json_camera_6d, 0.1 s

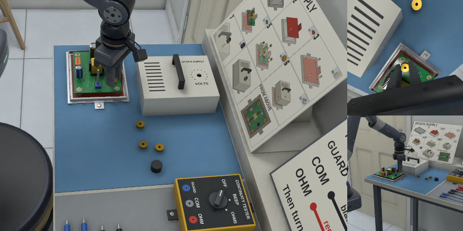R -151 -94 1172, -13 65 75, -45 63 -63, 19. Base. Camera 886, 13 -65 -74
{"arm": {"position": [-0.151, -0.094, 1.172], "rotation": [0.883, 0.417, -0.214, -0.451, 0.631, -0.631], "gripper": 0.019}, "base": [0.000, 0.000, 0.000]}

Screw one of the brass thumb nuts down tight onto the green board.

{"arm": {"position": [-0.157, -0.093, 1.179], "rotation": [0.923, 0.351, -0.156, -0.365, 0.672, -0.645], "gripper": 0.000}, "base": [0.000, 0.000, 0.000]}
